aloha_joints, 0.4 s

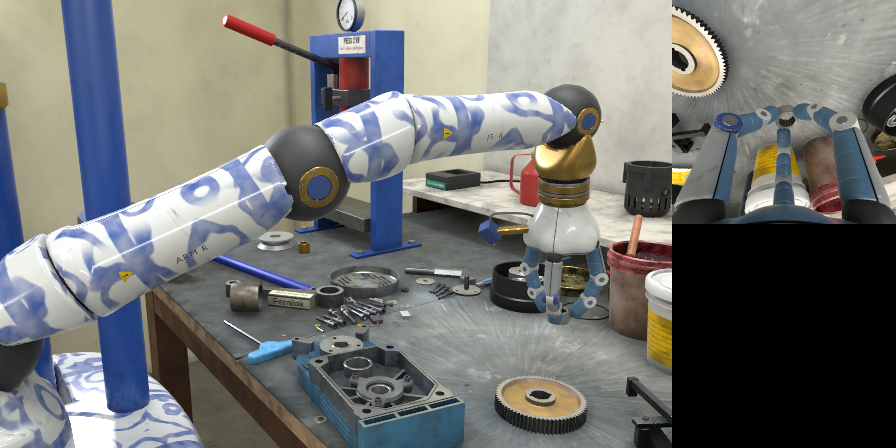R joints -75 61 10 28 -4 85 -39, 178 650 78, -6 12 -99, -48 87 13, 23, tips 0 -15 146, 18 11 146, -19 11 147. Torso joints 453. Camera 691 -1 393, -83 51 -25, 52 85 -1
[-1.318, 1.065, 0.172, 0.492, -0.071, 1.485, -0.678, 0.16, 0.000, -0.015, 0.146, 0.018, 0.011, 0.146, -0.019, 0.011, 0.147, 0.453]

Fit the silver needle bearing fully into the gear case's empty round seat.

[-1.262, 0.788, 0.198, 0.944, -0.037, 1.404, -0.947, 0.06, 0.000, -0.010, 0.144, 0.010, 0.007, 0.143, -0.011, 0.007, 0.143, 0.453]
